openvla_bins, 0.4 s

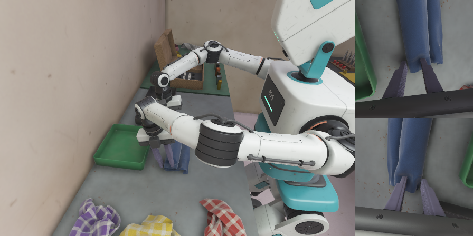R -17 53 949, 21 81 55, -97 11 21, 32. L -42 176 777, 21 81 55, 97 -11 -21, 32. Base. Camera 624, 4 -81 -58

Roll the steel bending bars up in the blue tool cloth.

129 133 131 128 128 128 64 129 133 131 128 128 128 64 128 128 128
